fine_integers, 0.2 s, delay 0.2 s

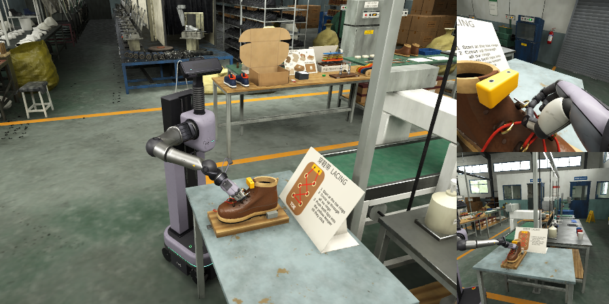R 627 -277 144, 34 55 -76, 90 -43 8, 0, tips 15 32 91, 16 44 92, 5 37 56, -8 35 50. Base. Camera 1419 -1216 968, -62 65 -44, 73 68 -1
62721,-27671,14439,-22601,-14737,-8936,0,1452,3203,9095,1569,4430,9228,547,3743,5601,-816,3468,4985,0,0,0

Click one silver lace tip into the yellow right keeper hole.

63487,-27373,14657,-21546,-16127,-9772,0,1474,3607,8892,1666,3940,8937,545,3744,5591,-818,3471,4976,4,3,-2
